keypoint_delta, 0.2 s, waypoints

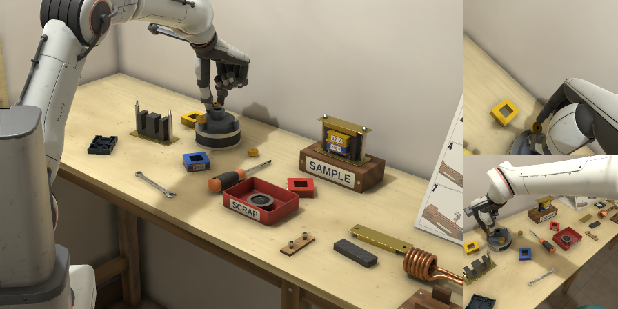R -37 712 1782, 0 100 2, 53 -1 85, 13, tips 21 42 177, 22 89 179, 9 62 105, -14 58 94, -31 55 85. Base. Camera 799, 0 43 90, 100 -1 0

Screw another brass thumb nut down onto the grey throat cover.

R500500501503500506495501493t500506500i500495500m500500500r500500499l501500500 B500500500
